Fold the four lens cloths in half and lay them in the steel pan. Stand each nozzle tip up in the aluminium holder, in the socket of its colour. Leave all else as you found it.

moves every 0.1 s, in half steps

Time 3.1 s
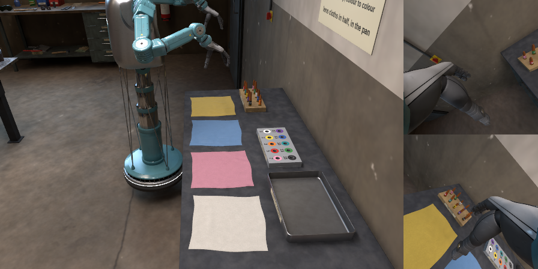C532 R515642658500600500596500529096t515488623i521606624m504606625e428608620 L513619767500600500404500471096t515512623i521394624m504394625e459584825

hold
B500497498
B500488493
B500475487
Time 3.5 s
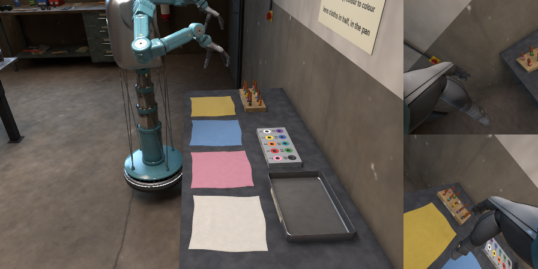C532 R514641654500600499596500528096t515488623i521606624m504606625e428608617 L514619763500600500404500472096t515512623i521394624m504394625e460584823

B499464481
B498454476
B498446471
B498441468
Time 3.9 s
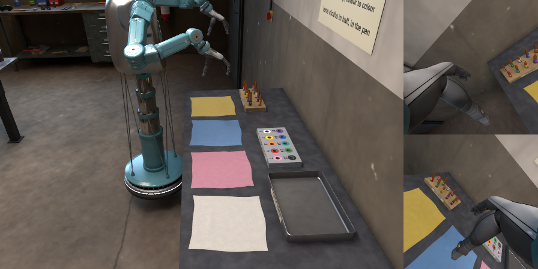C532 R512641623500600500598500520096t515488623i521606624m504606625e423608597 L521619732500600500402500480096t515512623i521394624m504394625e471584799

B498438466
B498437466
B498439467
B498443469
